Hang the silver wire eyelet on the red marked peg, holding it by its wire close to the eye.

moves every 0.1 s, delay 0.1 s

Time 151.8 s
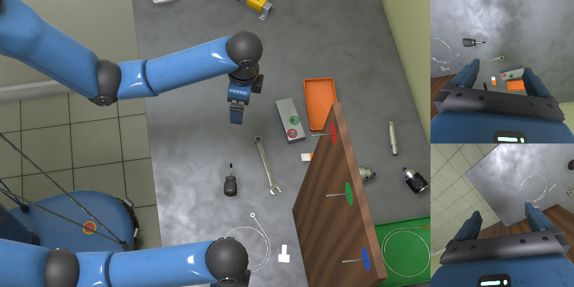C566 R504818312500600500522500598094e426776309 L515818420500600500522500598094e439783415

hold
B502499500
B508496500
B516492500
B522488500
B525486500
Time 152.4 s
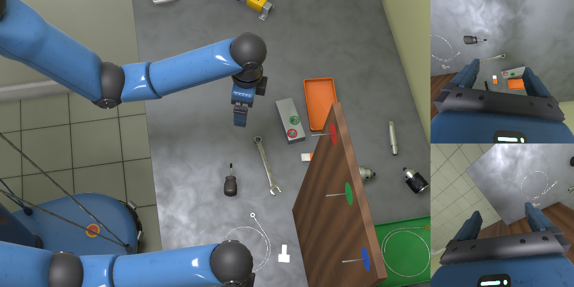C566 R507817309500600500522500598094e429776307 L518818418500600500522500598094e442783413

B526486500
B525487500
B521488500
B515492500
B507496500
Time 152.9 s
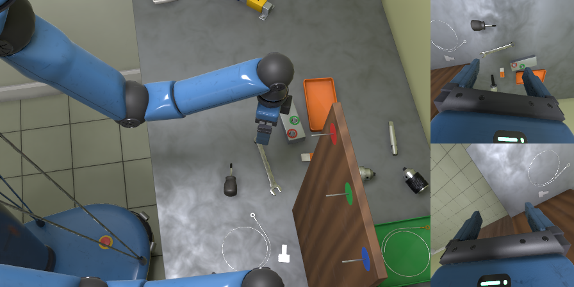C566 R520819298500600500522500598094e440776296 L531818407500600500522500598094e453783402

hold
hold
hold
hold
R501501499
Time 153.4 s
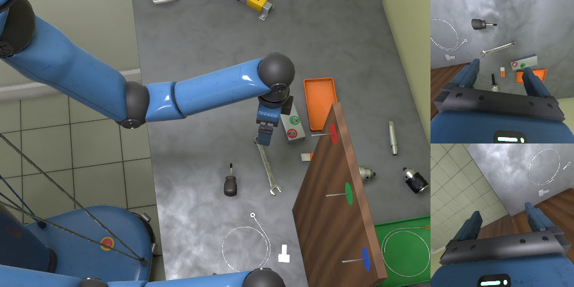C566 R520818298500600500522500598094e442776295 L530818407500600500522500598094e455783401

hold
hold
hold
hold
L497502498500502499500
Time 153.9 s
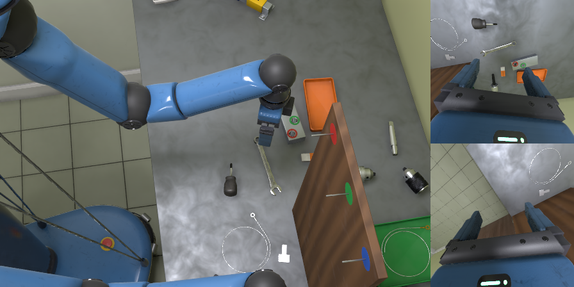C566 R520818298500600500522500598094e442776295 L531818406500600500522500598094e455783401

L495506493499504499500
L491513487499507498500
L487518483499510496490
L483522479498513495500
L482523476498515495467
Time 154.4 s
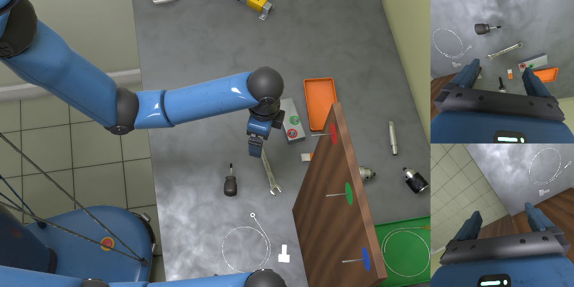C566 R520818298500600500522500598094e442776295 L526825400504600498535500594094e448787399

L483524474498515495500
L486525471498515496460
L492525469498516496460
L498526467498516497460
L503527465499516499460
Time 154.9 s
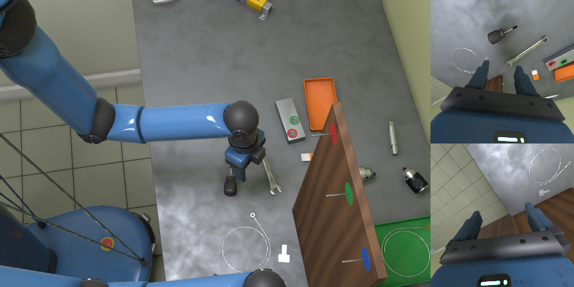C566 R520818298500600500522500598094e442776295 L519839384511599492561499579048e434791396

L508526463499516499469
L511526464499515499500
L513525466500514500500
L513520472500511501500
L511515478500509500500
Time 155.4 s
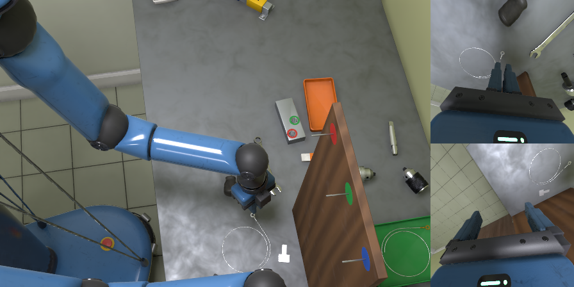C566 R520818298500600500522500598094e442776295 L524854365508599489581500559010e441789391

L508511485500506500500
L505506492500503500500
L502502497
hold
hold
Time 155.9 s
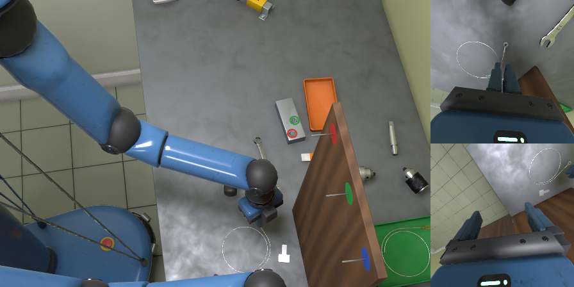C566 R520818298500600500522500598094e442776295 L528858359507599488585500552010e448786388

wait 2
L500500500500501500500
hold
L500499500
hold
L500500500
L500504500
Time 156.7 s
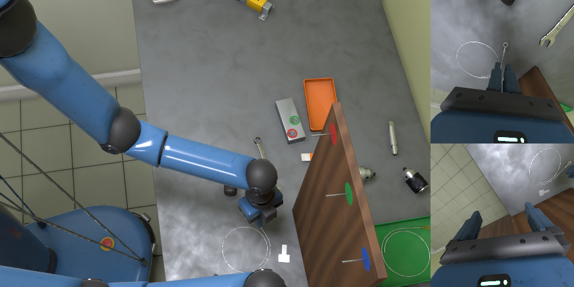C566 R520818298500600500522500598094e442776295 L528858359507599488586500551010e448786388

L500509500
L501514500
L502517499500499500500
L501516500
L499514500
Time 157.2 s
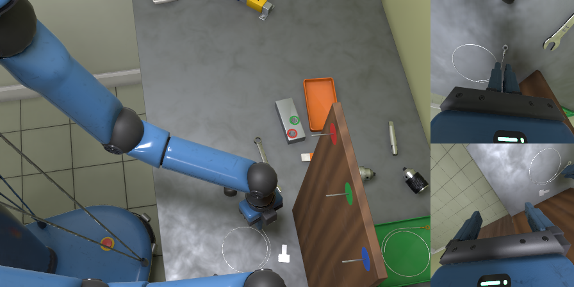C566 R520818298500600500522500598094e442776295 L528864359507599488585500552010e450785387

L499511500
L500508500
L500505500
L500503500
hold
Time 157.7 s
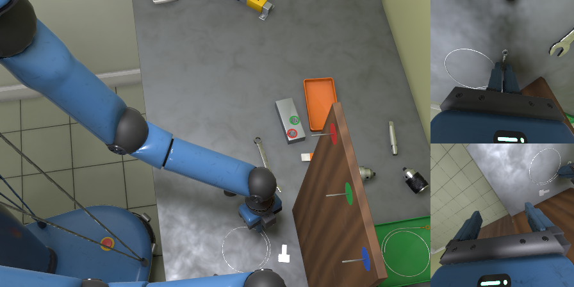C566 R520818298500600500522500598094e442776295 L528870359507599488585500552010e452784387

hold
L500500500500500500490
hold
hold
hold
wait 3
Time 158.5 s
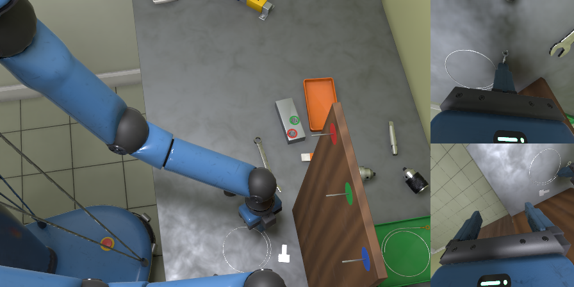C566 R520818298500600500522500598094e442776295 L528870359507599488585500552000e452784387

hold
hold
L500497500
L500494500
L499487500
L499480500
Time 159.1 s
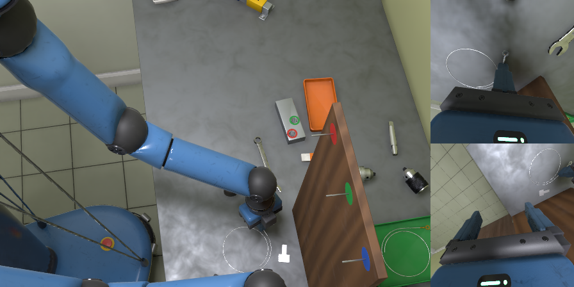C566 R520818298500600500522500598094e442776295 L528869359507599488585500552000e451784387

L499472500
L499466500
L498461500
L497458500
L496457500
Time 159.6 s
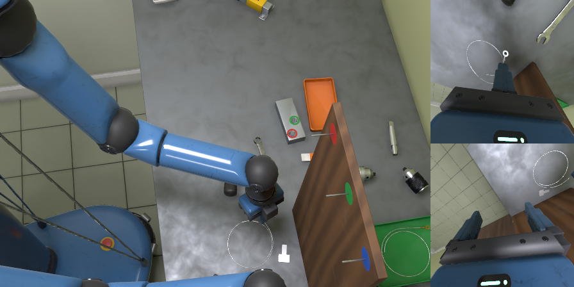C566 R520818298500600500522500598094e442776295 L527850359508599488585500552000e447787388

L496457500
L495463500
L495469499
L496478499
L497487500
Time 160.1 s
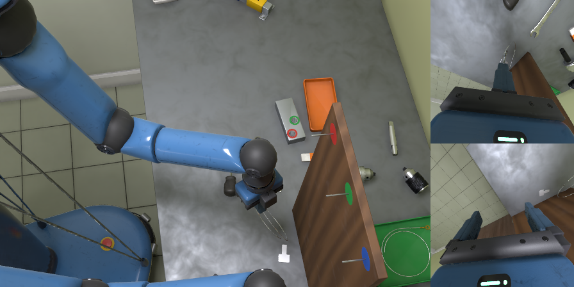C566 R520818298500600500522500598094e442776295 L525830359508599488585500552000e445787388

L498494501
hold
L500500500
hold
hold
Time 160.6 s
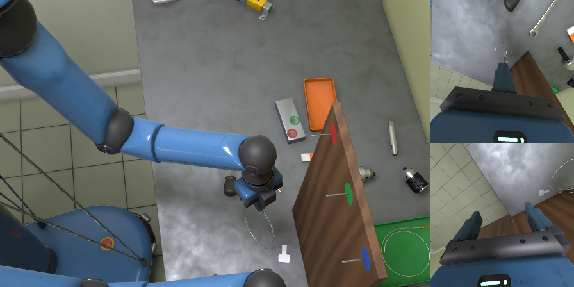C566 R520818298500600500522500598094e442776295 L524828359507599488585500552000e445787388

hold
hold
hold
hold
hold
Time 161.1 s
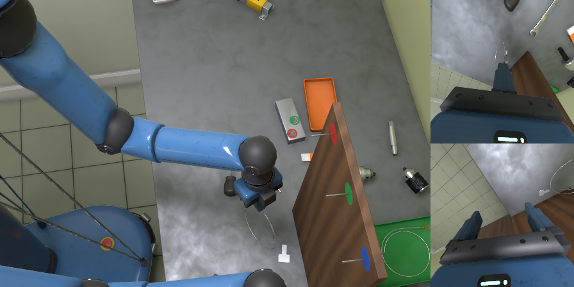C566 R520818298500600500522500598094e442776295 L524828359507599488585500552000e445787388

hold
hold
hold
hold
hold
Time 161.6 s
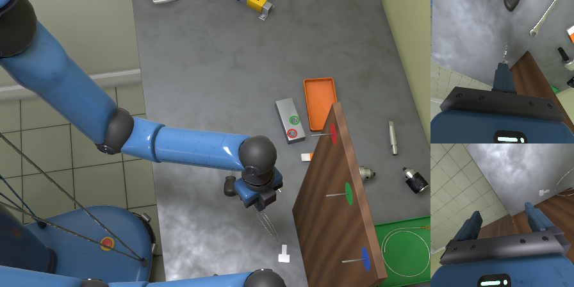C566 R520818298500600500522500598094e442776295 L524828359507599488585500552000e445787388

hold
L498497500500501499500
L496494499502502498500
L494491498504504496500
L492486498506507494500
